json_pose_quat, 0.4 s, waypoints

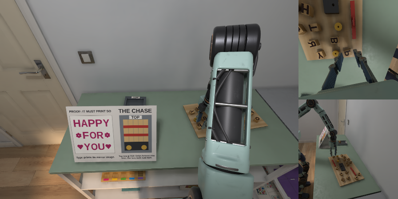R 504 -188 867, -1 0 -100, -94 -33 1, 42. Base. Camera 1 133 1568, 71 -2 -71, -3 -100 0
{"arm": {"position": [0.504, -0.188, 0.867], "rotation": [0.002, 0.816, -0.578, -0.003], "gripper": 0.042}, "base": [0.000, 0.000, 0.000]}

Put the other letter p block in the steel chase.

{"arm": {"position": [0.506, -0.186, 0.848], "rotation": [0.002, 0.810, -0.586, -0.003]}}
